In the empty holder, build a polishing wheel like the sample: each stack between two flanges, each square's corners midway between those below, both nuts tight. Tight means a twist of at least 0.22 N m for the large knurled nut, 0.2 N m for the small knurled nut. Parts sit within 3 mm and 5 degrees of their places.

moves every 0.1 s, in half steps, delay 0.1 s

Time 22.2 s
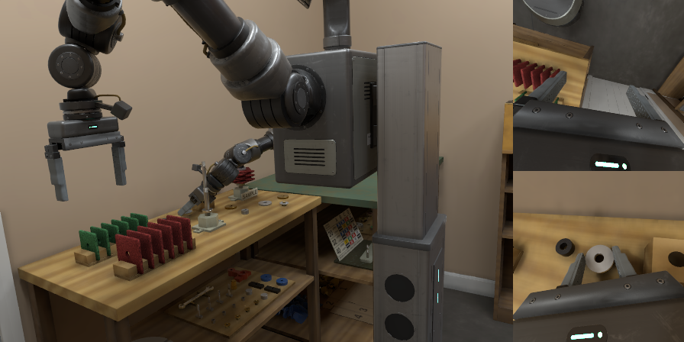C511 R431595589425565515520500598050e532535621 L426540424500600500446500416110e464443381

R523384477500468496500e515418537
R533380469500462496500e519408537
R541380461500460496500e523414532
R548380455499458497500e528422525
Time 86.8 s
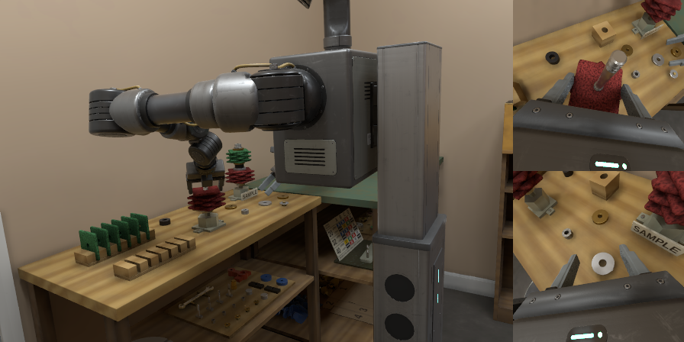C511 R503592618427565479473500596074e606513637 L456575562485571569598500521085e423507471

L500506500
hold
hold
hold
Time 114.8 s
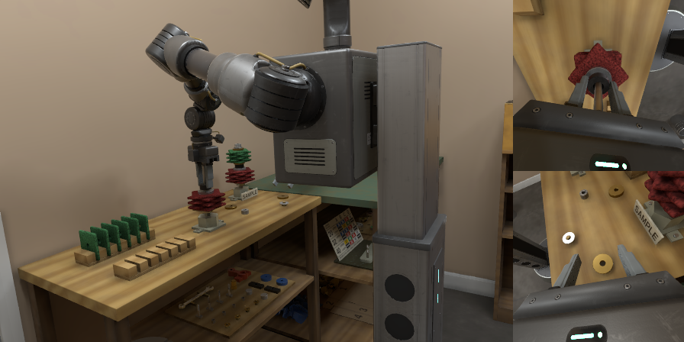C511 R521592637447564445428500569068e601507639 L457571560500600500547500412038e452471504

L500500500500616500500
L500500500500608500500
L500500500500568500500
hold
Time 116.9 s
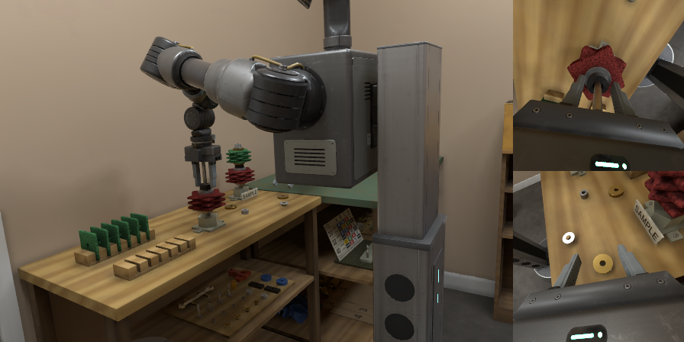C511 R521592637447564445428500569068e601507639 L457571560500600500596500473047e447480503

L498500499500384500500e497508501
L501500498500382500500e503498503
L503498499499382502500e502498501
L501500498500384500500e501502503
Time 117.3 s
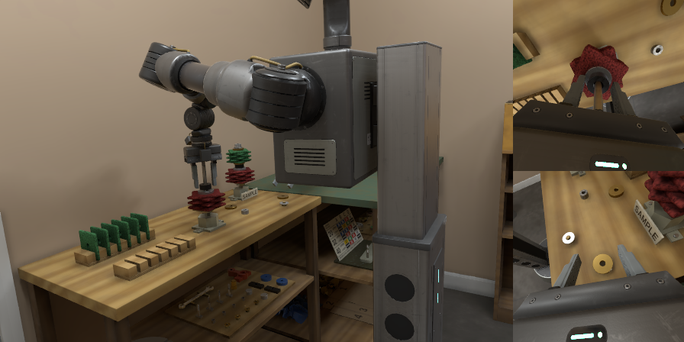C511 R521592637447564445428500569068e601507639 L457571560500600500588500548047e447481503

L500500500500384500500e500500500
L498500499500384500500e503500503
L500498500500382500500e502498501
L500498500500382500500e500500500
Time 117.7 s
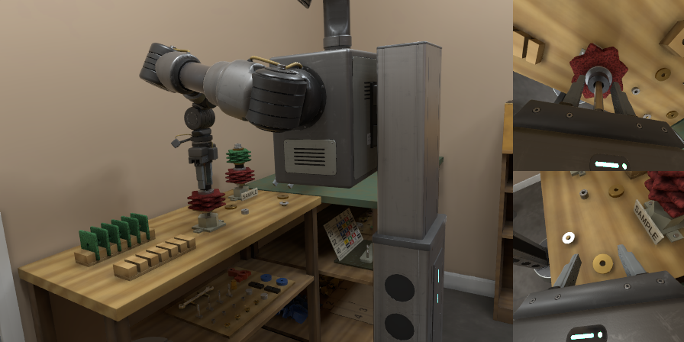C511 R521592637447564445428500569068e601507639 L457571560500600500520500598047e447481503

L500498500500382500500e500500500
L500500500500384500500e500500500
L500500500500384500500e500502500
L501500498500384500500e500500500
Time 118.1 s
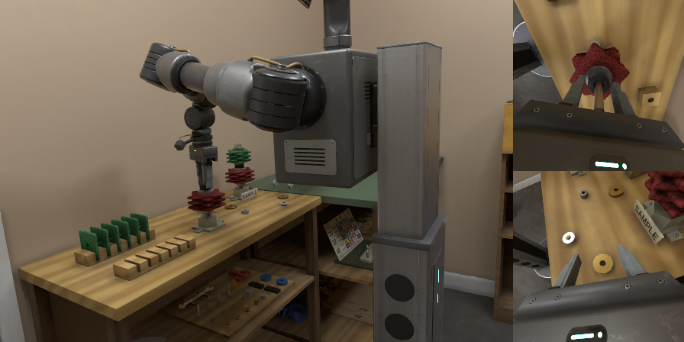C511 R521592637447564445428500569068e601507639 L457571560500600500429500570047e447482503

L501500498500382500500e500500500
L500498500500382500500e500500500
L500500500500382500500e502498501
L498500499500384500500e498502499
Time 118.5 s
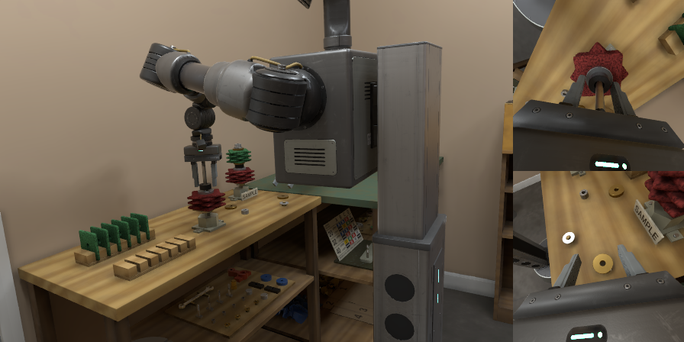C511 R521592637447564445428500569068e601507639 L457571560500600500400500490047e447481503

L501500498500392500485
L501500498500432500500
hold
L498498499500496500500
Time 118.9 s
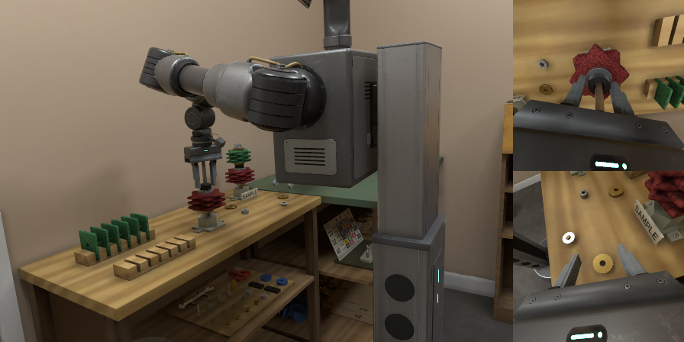C511 R521592637447564445428500569068e601507639 L457571560500600500419500442037e446484503

hold
hold
L500498500500510500500
L500498500500550500500e506484501
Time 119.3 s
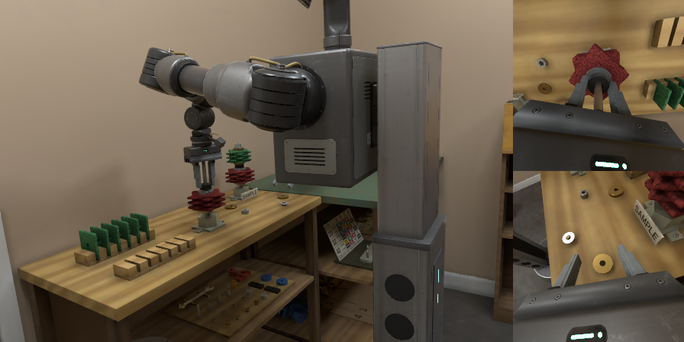C511 R521592637447564445428500569068e601507639 L457571560500600500417500444037e446484503

L502498501500592500500
L502498501502612501500
L502498501500618500500e514468502
L502498501500616500500
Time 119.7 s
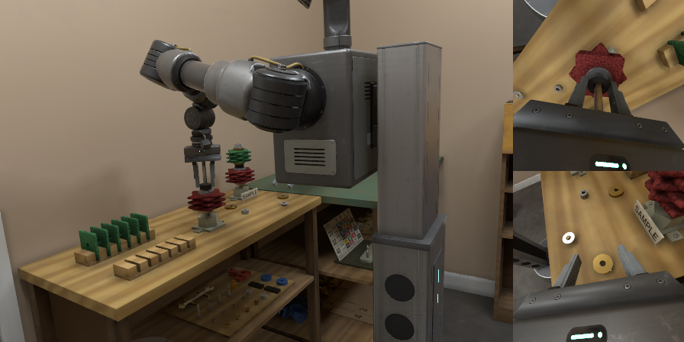C511 R521592637447564445428500569068e601507639 L457571560500600500401500517037e448478503

L502498501500616500500
L502498501500616500500e520468504
L502498501501618498500
L502498501500618500500e512484503
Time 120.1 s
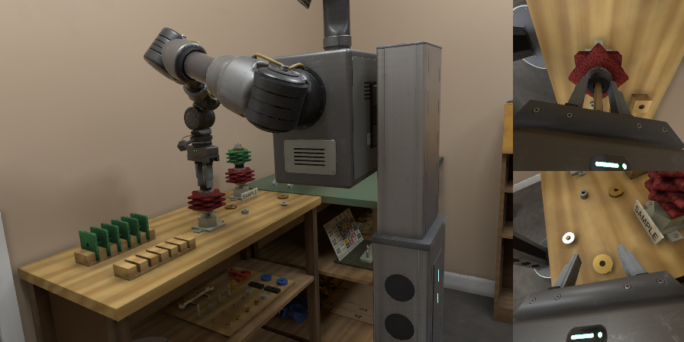C511 R521592637447564445428500569068e601507639 L457571560500600500441500580037e451474504

L503498499500616500500e500500500
L503498499500616500500e498500499
L503498499501618498500e500498500
L503498499500618500500e500500500
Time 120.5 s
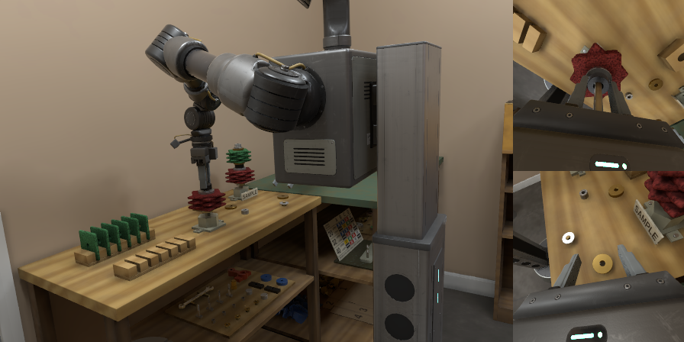C511 R521592637447564445428500569068e601507639 L457571560500600500524500597037e452472504

L501500498500618500500e498502499
L500500500501618498500e501496498
L500500500501618498500e501496498
L500498500500616500500e498502499
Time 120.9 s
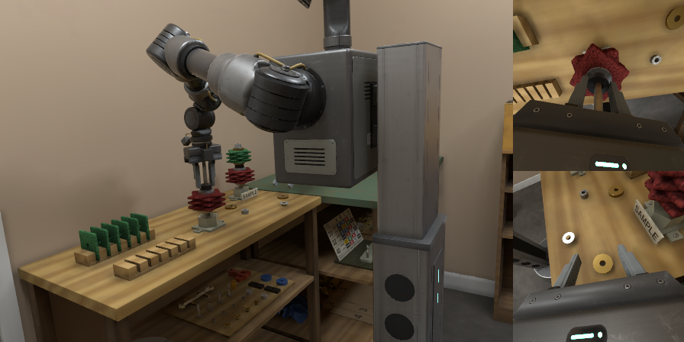C511 R521592637447564445428500569068e601507639 L457571560500600500594500534037e453471504

L500498500500618500500e494504498
L500498500501616498500e497500497
L501498498501616498500e499498497
L501498498500616500500e498500499
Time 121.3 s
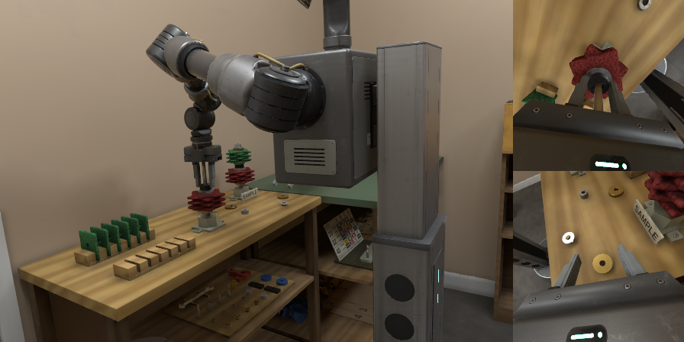C511 R521593637447564445428500569068e601507639 L457571560500600500586500449037e453472504

L501498498500618500500e500498500
L501498498500616500500e501496498
L501498498500616500500e500500500
L500498500500618500500
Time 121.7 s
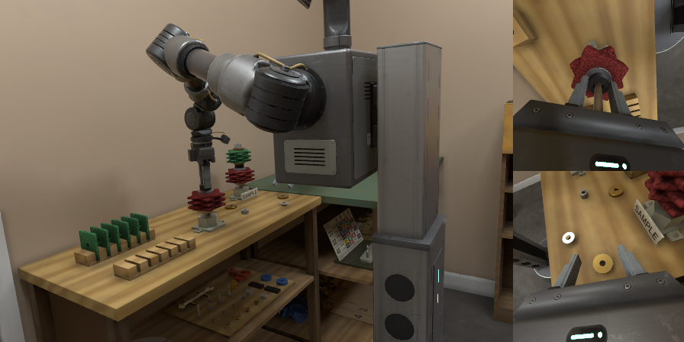C511 R521592637447564445428500569068e601507639 L457571560500600500516500401037e452472504

L500498500500610500500
L500498500500568500500
L500498500500524500500
hold
